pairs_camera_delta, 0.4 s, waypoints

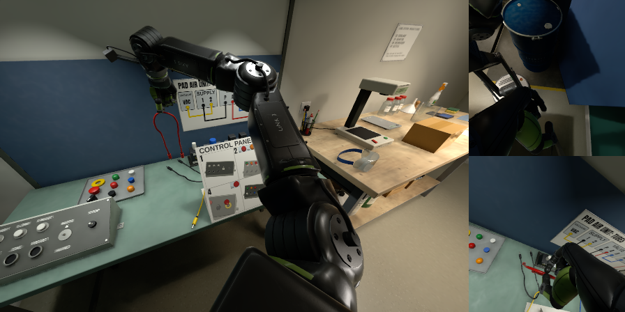R -264 -155 574, -6 89 45, -19 -45 87, 0, tips 17 36 107, 19 52 109, 7 45 65, -10 42 58, -21 41 53. L -479 256 30, -69 59 42, -60 -79 12, 12, tips 18 -28 106, 17 -66 108, 7 -44 74, -10 -40 66, -21 -39 60. Base. Head -56 36. Camera 577, 1 -81 -59

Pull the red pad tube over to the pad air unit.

R: position x=+4 y=-1 z=+0 rotation rx=-0.1 ry=-0.1 rz=+0.2 grip=+1 thumb thumb_x=+0 thumb_y=+5 thumb_z=-2 index index_x=+1 index_y=-5 index_z=-3 middle middle_x=+0 middle_y=+0 middle_z=+0 ring ring_x=+0 ring_y=+0 ring_z=+0 little little_x=+0 little_y=+0 little_z=+0 | L: position x=+4 y=-2 z=-1 rotation rx=+0.0 ry=-0.1 rz=+0.1 grip=+1 thumb thumb_x=+0 thumb_y=+0 thumb_z=+0 index index_x=+0 index_y=+0 index_z=+0 middle middle_x=+0 middle_y=+0 middle_z=-1 ring ring_x=+0 ring_y=-1 ring_z=+0 little little_x=+0 little_y=+0 little_z=+0 | base forward=-31 left=-46 turn_left=-0.1 | head pan=+0.1 tilt=+0.0
